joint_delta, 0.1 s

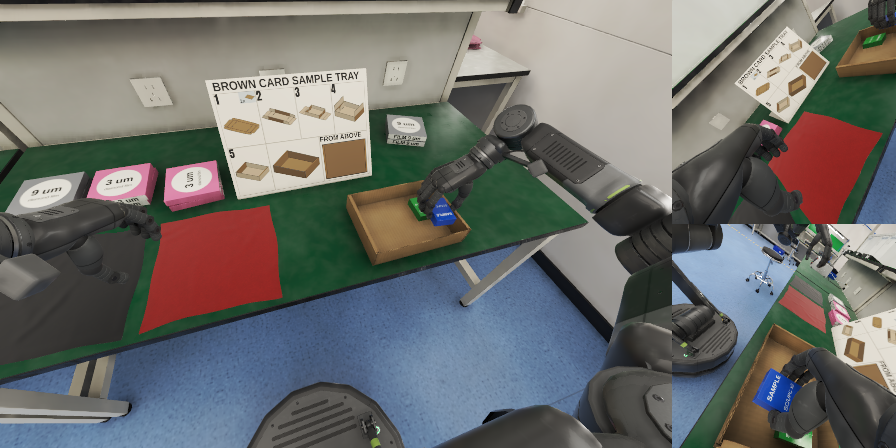R joints 70 70 -59 78 118 -89 -77, 455 -407 90, -10 2 -99, 11 99 1, 45, tips 14 16 124, 21 76 126, 4 76 125, -12 76 122, -28 71 109. L joints 52 53 -23 135 64 -91 29, 427 195 192, 9 -4 -100, -88 47 -10, 59, tips 15 -10 124, 21 -84 125, 4 -84 125, -13 -84 121, -28 -87 109. Torso joints 189. Base. Head -17 43. Camera 147 -26 535, 59 -22 -78, -29 -96 4

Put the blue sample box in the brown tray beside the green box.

R494481495466486467432485t501515497i500491499m500495499r499498499l500500500 L500500500500500500500501t500500500i500500500m500500500r500500500l500501500 E500500
